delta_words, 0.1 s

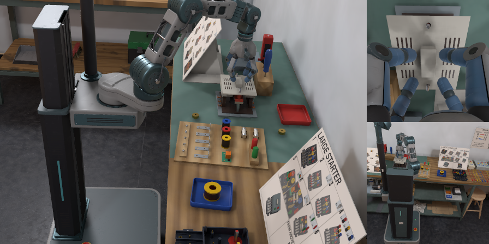R 278 872 1671, -1 100 0, -71 0 70, 56, tips 0 -37 157, 38 0 157, 0 37 157, -37 0 157. Base. Camera 1017, 3 55 83, 100 -6 0

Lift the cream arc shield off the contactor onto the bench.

R down 14 tipaway 0 open 1t500500500i500500500m500501500r500500500 B500500500
